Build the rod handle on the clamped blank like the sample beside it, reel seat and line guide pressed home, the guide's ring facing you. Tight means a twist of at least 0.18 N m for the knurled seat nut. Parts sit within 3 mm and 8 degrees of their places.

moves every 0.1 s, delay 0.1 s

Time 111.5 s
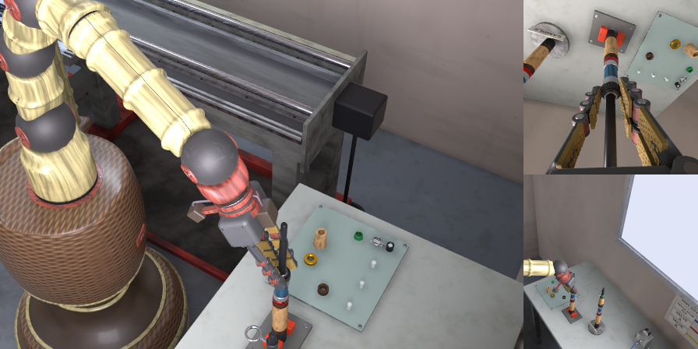C548 R505731401536592485535501594028e404644482

R499497503501543499500
R500496503501543499500
R500496503501543499500
R500496503500545499500
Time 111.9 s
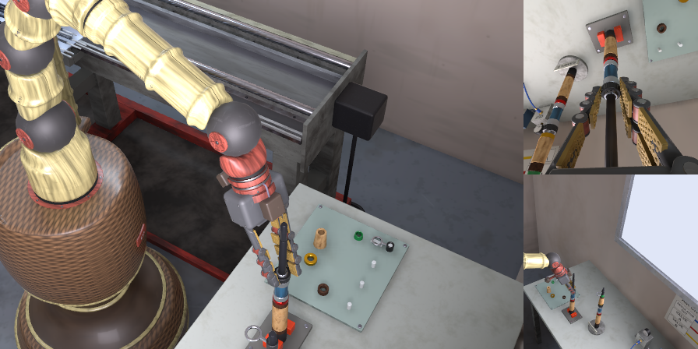C548 R505731402524592469578501563028e406644484

R501496502500549499500
R501496502500552499500
R501496501500554498500
R501497501499556498500
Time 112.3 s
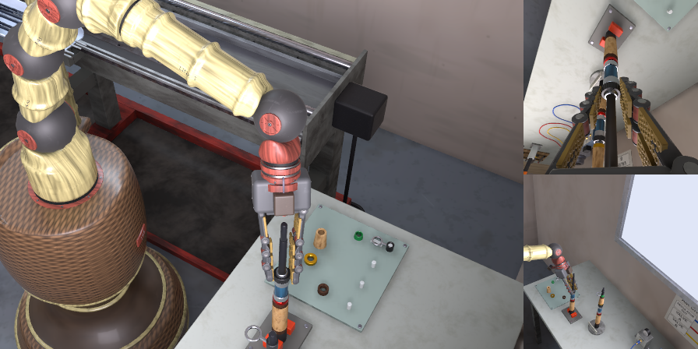C548 R506731402495592462599502490028e422650480

R501497500499556498500
R501497500499556498500
R500497499499556498500
R500497499498553499500
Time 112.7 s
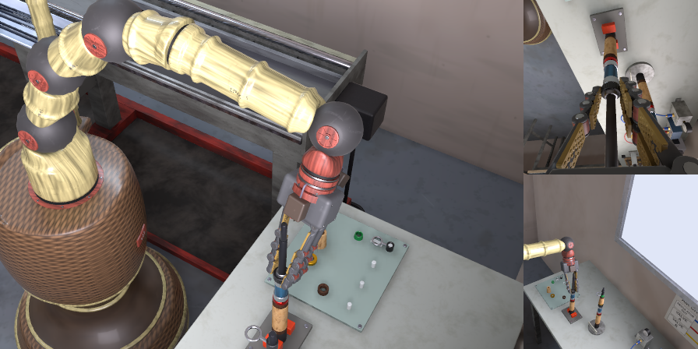C548 R507731402471592474569502428028e436660472

R499497499498544499500
R498497500498532499514
R498497501498518499500
R498497501498507500500
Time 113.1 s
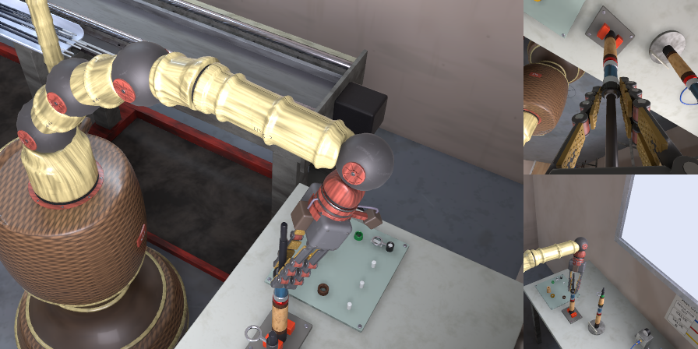C548 R508731401461592496512501401028e446672461

hold
hold
R500501501
hold
